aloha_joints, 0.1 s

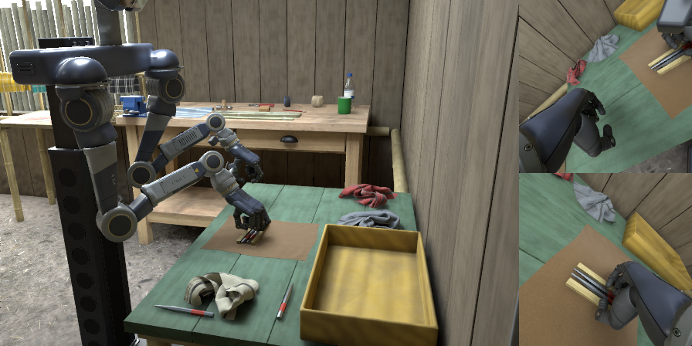R joints -12 11 -33 98 -22 -82 47, 427 2 12, 0 -1 -100, 100 -5 0, 12, tips 18 28 106, 18 66 107, 6 43 74, -10 40 66, -22 39 59. L joints 58 -19 -35 133 6 -84 -27, 347 241 77, 0 1 -100, -100 0 0, 11, tips 17 -29 107, 17 -65 108, 6 -44 74, -10 -40 66, -21 -39 59. Torso joints 569. Base. Camera 776 -1149 580, -26 92 -30, 97 26 -2
[1.018, -0.324, -0.610, 2.323, 0.099, -1.471, -0.470, 0.11, 0.017, -0.029, 0.107, 0.017, -0.065, 0.108, 0.006, -0.044, 0.074, -0.010, -0.040, 0.066, -0.021, -0.039, 0.059, -0.216, 0.187, -0.578, 1.715, -0.383, -1.434, 0.825, 0.12, 0.018, 0.028, 0.106, 0.018, 0.066, 0.107, 0.006, 0.043, 0.074, -0.010, 0.040, 0.066, -0.022, 0.039, 0.059, 0.569, 0.000, 0.000, 0.000]

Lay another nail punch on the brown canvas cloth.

[1.018, -0.324, -0.610, 2.322, 0.099, -1.471, -0.470, 0.11, 0.017, -0.028, 0.106, 0.018, -0.066, 0.107, 0.006, -0.044, 0.074, -0.010, -0.040, 0.066, -0.021, -0.039, 0.059, -0.217, 0.193, -0.577, 1.717, -0.379, -1.442, 0.822, 0.13, 0.018, 0.027, 0.107, 0.018, 0.066, 0.107, 0.006, 0.044, 0.074, -0.010, 0.041, 0.066, -0.021, 0.039, 0.059, 0.570, 0.000, 0.000, 0.000]
